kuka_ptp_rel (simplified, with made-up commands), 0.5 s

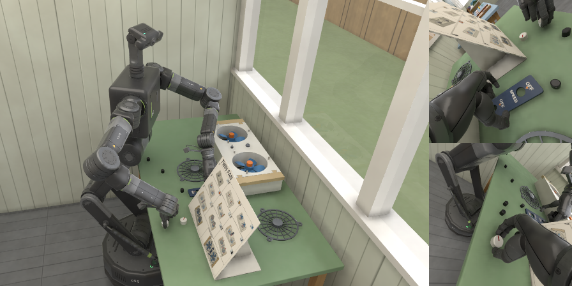R joints 82 92 -125 106 124 -51 -110, 203 -397 818, 0 0 -100, -13 99 0, 30, tips 15 24 124, 24 69 126, 6 69 126, -10 40 66, -21 39 59. L joints 69 9 -103 95 46 -44 36, 357 -142 835, 0 0 -100, -40 92 0, 40, tips 15 -9 115, 15 -84 117, 7 -44 74, -10 -40 66, -22 -39 59. Torso joints 351. Base. Camera 450 -1569 2006, -4 84 -54, 99 9 6

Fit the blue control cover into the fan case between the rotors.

R: GRIP(8.7)
R: SET_thumb({thumb_x 1.0, thumb_y 13.7, thumb_z -3.6})
R: SET_index({index_x -0.7, index_y -8.7, index_z -1.6})
R: SET_middle({middle_x 0.0, middle_y -7.8, middle_z -2.5})
R: SET_ring({ring_x 0.0, ring_y 0.0, ring_z -2.1})
R: SET_little({little_x 0.0, little_y 0.0, little_z -1.7})
L: GRIP(40.1)
